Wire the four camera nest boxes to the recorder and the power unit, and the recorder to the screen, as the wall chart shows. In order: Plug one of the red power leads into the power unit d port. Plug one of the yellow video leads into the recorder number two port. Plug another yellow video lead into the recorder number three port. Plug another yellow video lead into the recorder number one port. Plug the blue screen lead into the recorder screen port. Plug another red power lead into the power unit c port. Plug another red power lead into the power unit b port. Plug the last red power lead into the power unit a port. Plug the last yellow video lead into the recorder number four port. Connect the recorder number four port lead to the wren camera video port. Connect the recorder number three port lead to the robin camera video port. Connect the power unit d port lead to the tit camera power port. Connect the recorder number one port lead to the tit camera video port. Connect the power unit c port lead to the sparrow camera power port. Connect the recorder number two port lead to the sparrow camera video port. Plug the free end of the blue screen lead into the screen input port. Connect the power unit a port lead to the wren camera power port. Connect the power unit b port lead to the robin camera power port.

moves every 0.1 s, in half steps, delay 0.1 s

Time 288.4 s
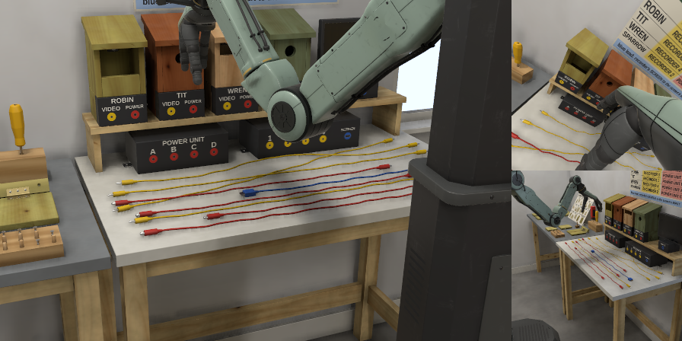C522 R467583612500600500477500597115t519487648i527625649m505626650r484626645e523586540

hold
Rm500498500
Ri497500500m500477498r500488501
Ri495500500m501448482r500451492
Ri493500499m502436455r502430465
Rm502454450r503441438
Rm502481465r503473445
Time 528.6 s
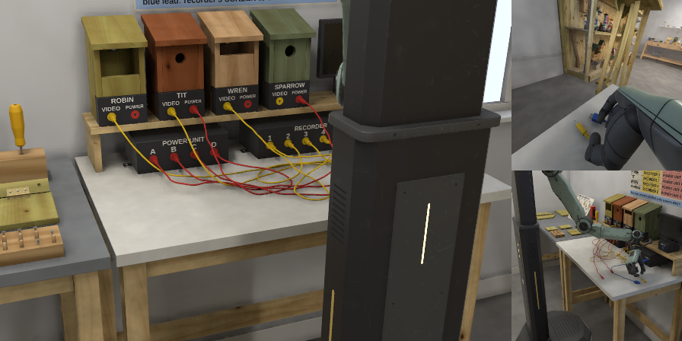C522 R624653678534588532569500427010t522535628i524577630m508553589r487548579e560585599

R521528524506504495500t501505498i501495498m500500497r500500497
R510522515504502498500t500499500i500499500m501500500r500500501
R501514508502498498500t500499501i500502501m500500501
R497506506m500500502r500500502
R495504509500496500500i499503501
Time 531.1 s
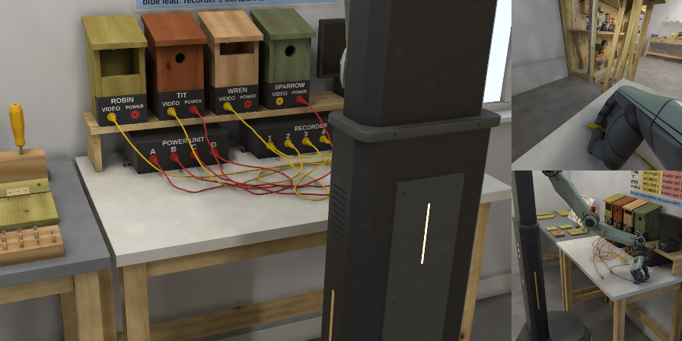C522 R627659684537586536569500428000t522543627i525567630m508553579r487550571e562581605

R493462493500488500500t501504499i501495498m500501497r500501497
R488456487500484500500i501496498r500501498
R486456483500482500500t501505499i501495498m500501499r500501499
R486464485500482500500t502506498i501494497
R491474489500484498500t502507497i501493496
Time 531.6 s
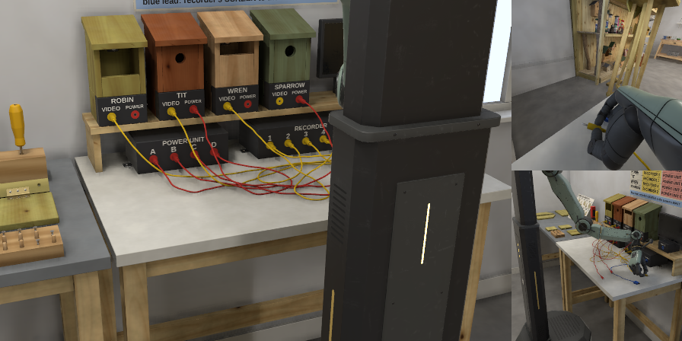C522 R624649681531586540578501438000t522543628i525567631m508554575r487551567e558589591

R493482493500488498500t502508497i502492496
R495490494i502491495
R498496498500498500500t501505498i501494497
Rt501503499i500496498
hold
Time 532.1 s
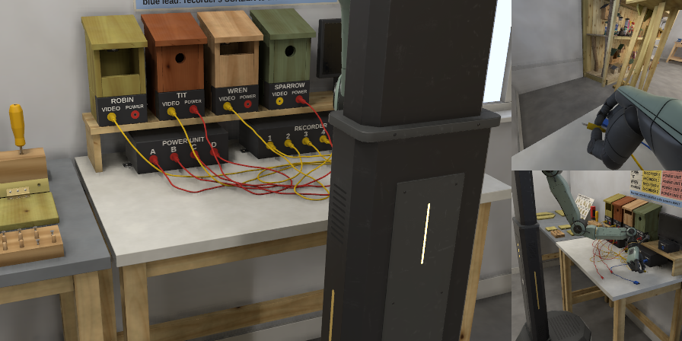C522 R623645680529586542583500444000t522543628i525567631m508554575r487551567e557591587

hold
R494478501500496500500
R486452502500492498500
R466432504498484498500
R446422506496476498500t502505498i501495497
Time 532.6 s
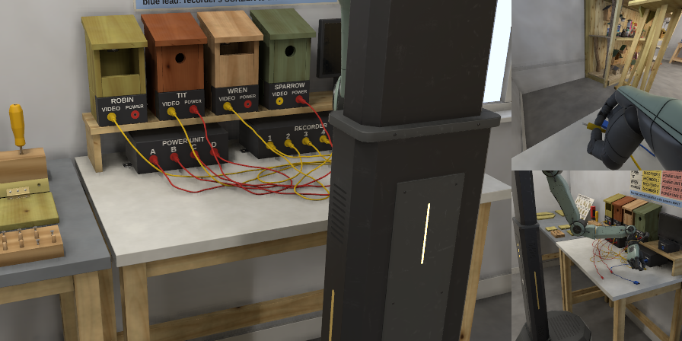C522 R621640680528586543584500446000t523542628i525567631m508554575r487551567e556592585

R433422510496470496500
R425428513495468494500t501506497i501494496
R419434511495466494500t501507497i501493496
R415442510495464494500t501508496i501492495
R410452506495462494500t502509496
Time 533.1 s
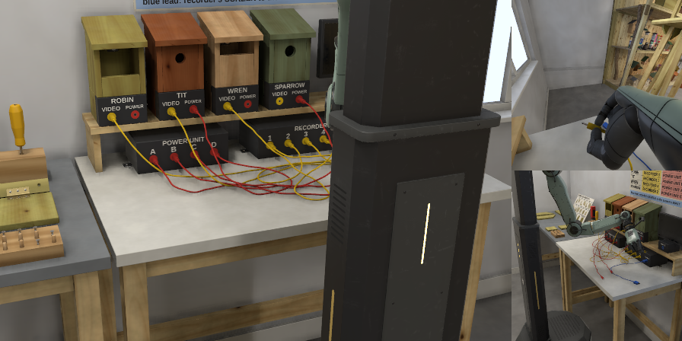C522 R600618683517587546597494475000t523542628i525567630m508554575r487551567e550595578

R404460503495462494500i502491495
R399474497497464494500
R397486496497466494500
R394496492497468494500
R394502486498470496500
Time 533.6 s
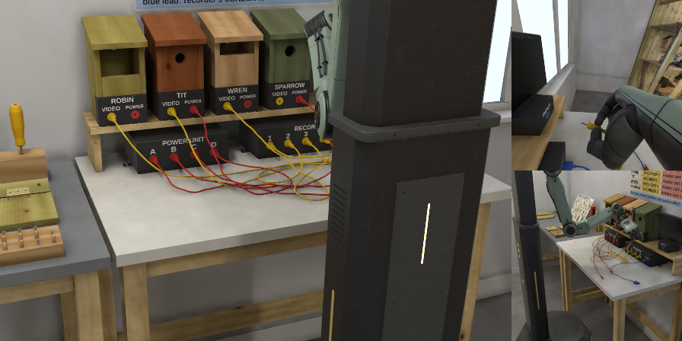C522 R572610683507588547599487509000t523543628i525567631m508554575r487551567e545597569

R395508482500472496500
R397514475500474496500
R400522471500480498500
R402530471500484500500
R406538486498488500500
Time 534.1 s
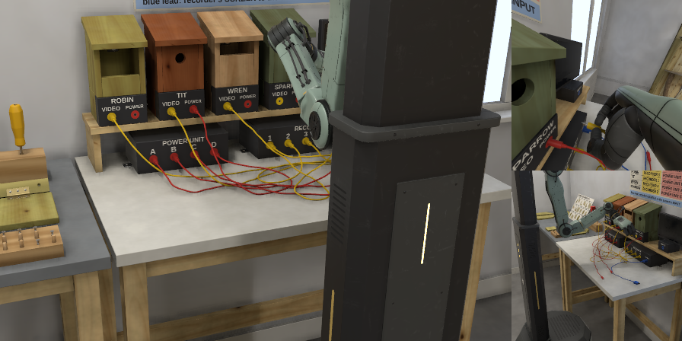C522 R543613677501588547594483530000t523543628i525567631m508554575r487551567e543598560

R412546506498490500500
R434542526
R460532535
R479518529
R492510515500498500500
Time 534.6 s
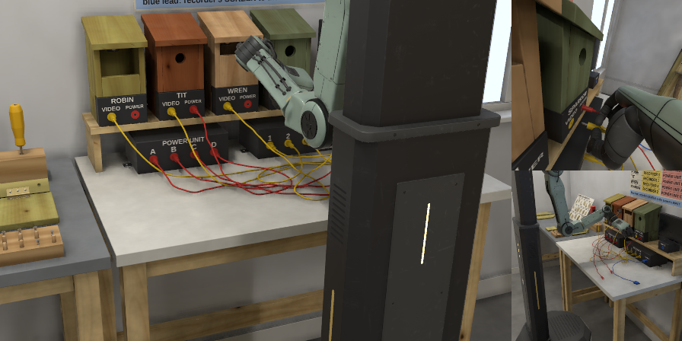C522 R525623681499588547592482536000t523543628i525567631m508554575r487551567e538597566

Rt501508497i501492496
Rt501505498i501495497
Rt501504499i500496498
hold
hold
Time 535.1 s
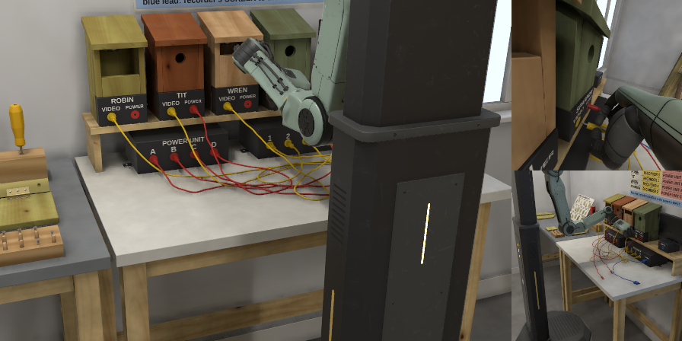C522 R525624682499588547591482536000t523542628i525567631m508554575r487551567e538597566

hold
R498500504
R497500508
hold
R498500504
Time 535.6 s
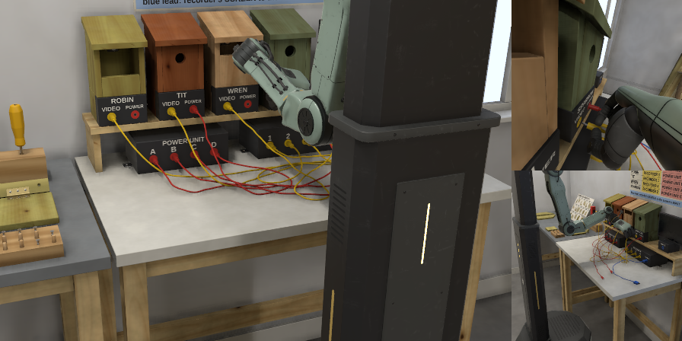C522 R524624684499588547591482536000t523542629i525567631m508554575r487551567e538597567

R499498506
R497498506
R497500506
R496500504
hold
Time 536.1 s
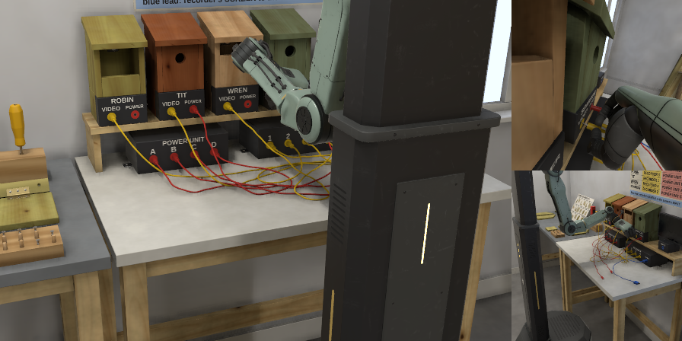C522 R524624685499588547591482536000t523542629i525567631m508554575r487551567e537597568

Rt501505498i501495498
Rt501504498i501496498
R500500502
hold
Rt501505498i501495497
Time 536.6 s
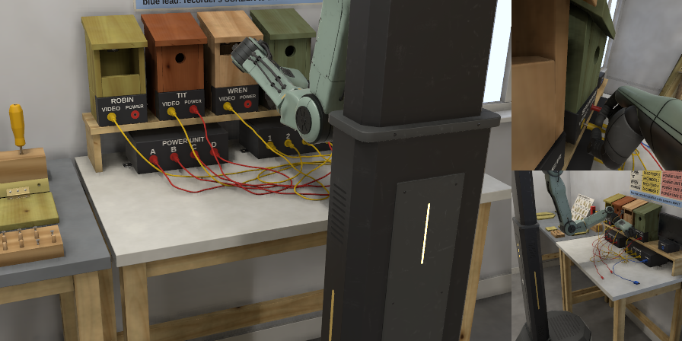C522 R524624685499588547592482536000t523542629i525567631m508554575r487551567e537597569

Rt501508497i501493496m500500501
R498500502t502513494i502488493m500500502r500500501
R496498504t503518490i503483489m500500501
R495498509t503520489i504481488
R494498515m500500499
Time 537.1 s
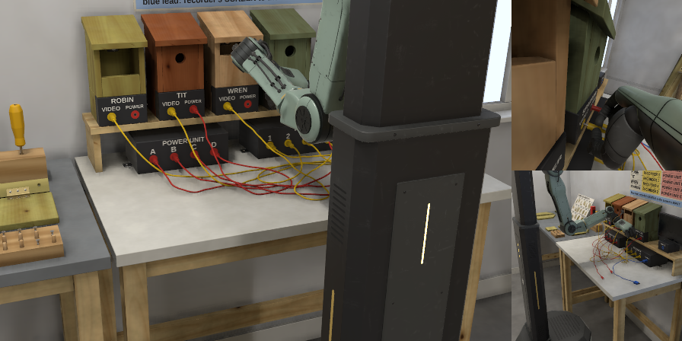C522 R524624685499588547592482536000t523543629i525567631m508554577r487551568e536596569

R492500517i503480487r500500499
R492498517t504520489i504480487
hold
R495500509t505515492i503485490
R498500502t502505498i501494497
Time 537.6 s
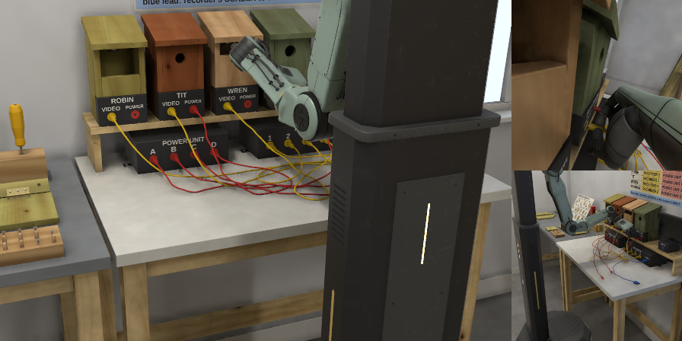C522 R523624687499588547592482536000t520544628i524567631m508554576r487551567e536596571

R502500496t501500500i501500500
R503502492t500499500i500501500
R505502487t500499500i500501500
R508506481t500498500i500501500
R508508479t502503499i501496498m500499513r500497512
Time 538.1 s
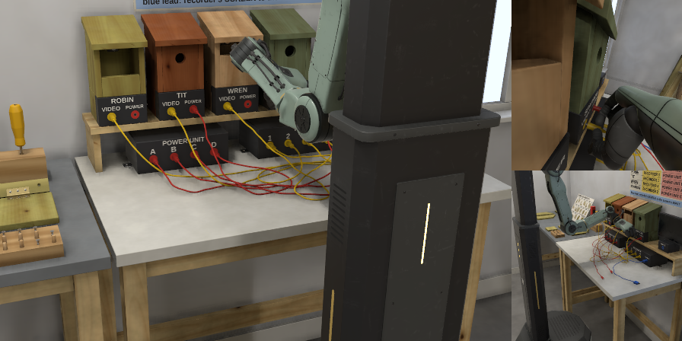C522 R523624685498588547591482536000t521542629i525569632m508554576r487551567e537597568

Rt502509496i501491495m500499510r500497509
Rt502512495i502489494m500500503r500500503
Rt501509496m500500496r500500497
R500500502r500500497
R498498504t502510495i502490494m500500496r500501497
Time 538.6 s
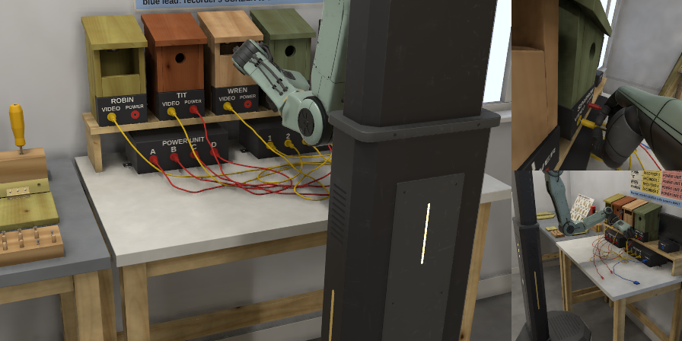C522 R524625683499588547592482536000t522545628i526567630m508553582r487549573e538597566

R495498509t502512494i502487493r500501497
R493498513t502514493i501486492m500500496r500501497
R488496517t502515492i500484490m500501497r500501497
R482496522t502517491i497483489
R481496524t503518491i498482488r500501498
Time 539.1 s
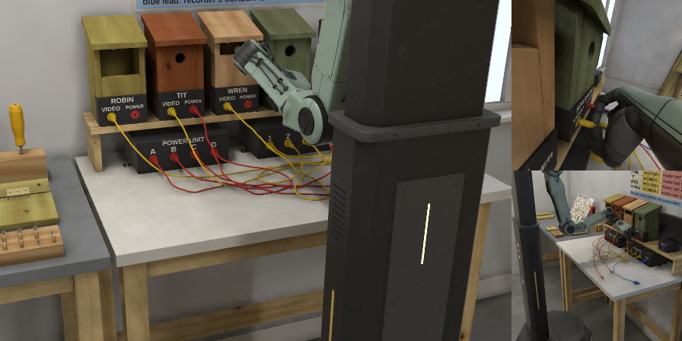C522 R525625684499589547592483535000t520547627i527566630m508553577r487551569e537597568

Ri504482489
Rm500500499
R490500515
R491500511
R491500509
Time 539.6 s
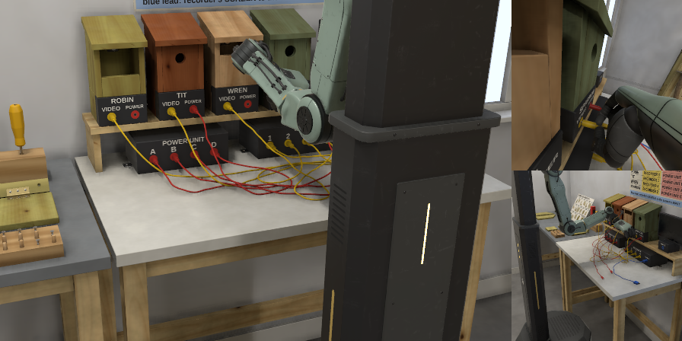C522 R524625684499588547592482535000t519548627i525566630m508554576r487551567e537597568

R491500511498498500500
hold
hold
R493500505t506515492i504483490m500500501r500500501
R496500498t505506497i502492495m500499506r500498505
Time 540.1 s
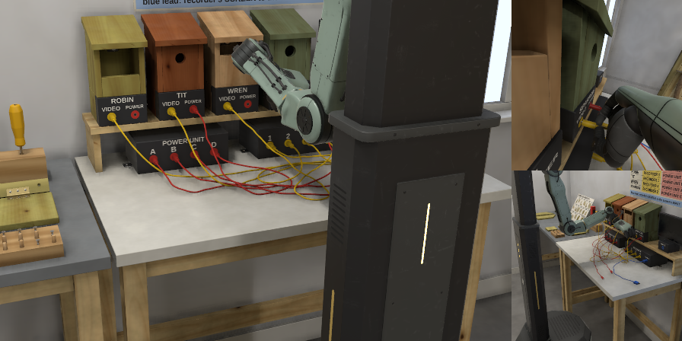C522 R524625684499588547592483535000t519548627i525566630m508554575r487551567e537597568

R498500498t503496501i500502499m500498509r500497508
R498500498t502493502i499506500m500499508r500499507
R500500496t502493502i499507501m500500508r500499507
R502500496t501501500i500499500
Rt502512496i502489496m500500501r500500501
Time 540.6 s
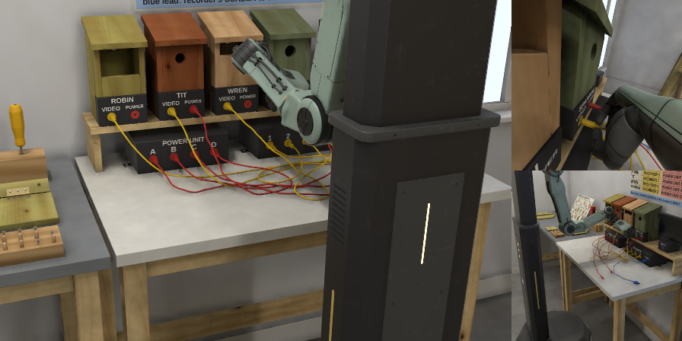C522 R524625683498589546592483536002t522541629i524572631m508552587r487549578e538597567

R500500502t500503500i500499500m500500502r500500501
Ri500501501r500500501
Rt501505497i501494497m499500500r500500499
R498500504t502513493i503486493m500499496r500500496
R497500506t501511494i502489494
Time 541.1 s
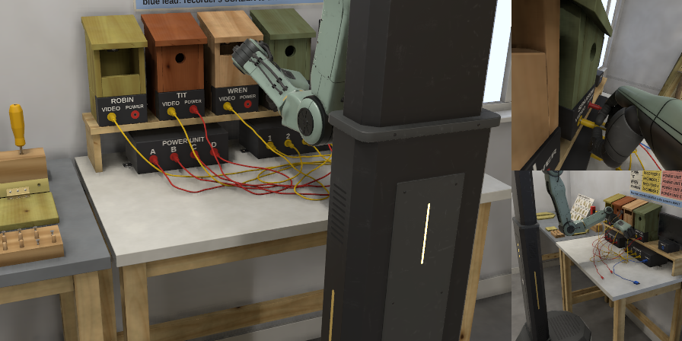C522 R524625683498589546592483536000t522545628i525568630m508552589r487548579e538597567

R495498511t501509496i501491496m500500496r500500497
R490496515t501511495i500489494m500500496r500500497
R488496521t503513493i502488493m500500496r500500497
R485498526t504515492i503486492m500500496r500501497
R487498524t505516491i504484491m500500496r500501497
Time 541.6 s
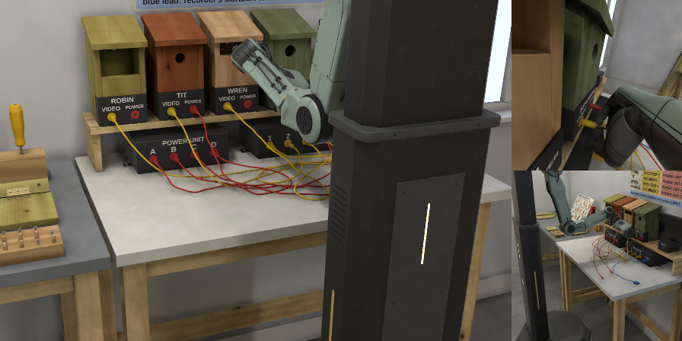C522 R524625684499589546592483536000t520547627i525567630m508551582r487549573e537597569

Rt505518490i504482490m500500496r500501497
R491498511m500501497r500501497
R494498505
R496498504t505518489m500502499r500501498
hold
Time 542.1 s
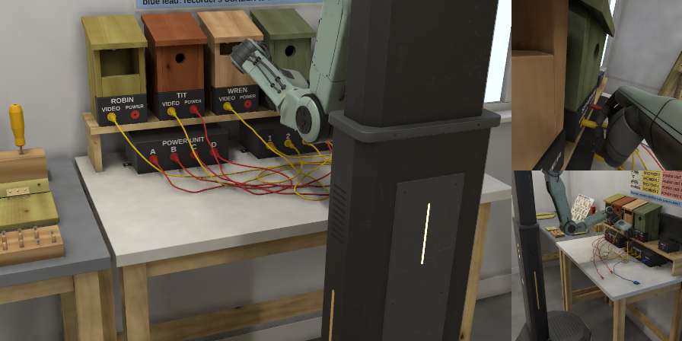C522 R524625685499589547592483535000t520547628i525567630m508552577r487550568e537597569

hold
R496498502t504515491i503484491r500501501
R498498500t503503497i501497496m500499505r500499505
Rt502489501i498511500m500501508r500499508
Rt501483501i497516500m500499511r500500508
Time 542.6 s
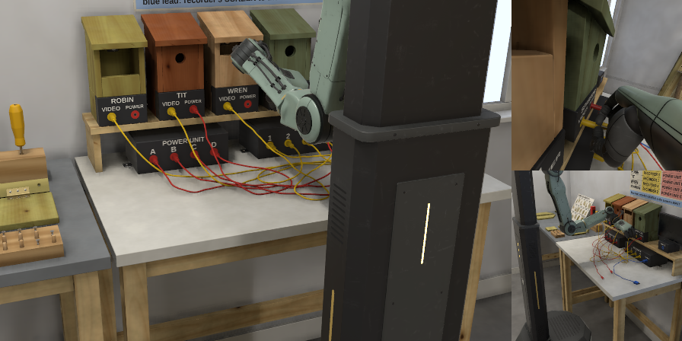C522 R524625684499589546592483536000t521547628i525567630m508553578r487551569e537597568

R502490496t501484500i497517501m500499508r500499507
R509482487500500500500t500490501i499508501m500499505r500498505
R521472473500504500500i500502500
R534464464500508502500t500499501i500499500
R554462460500516502500
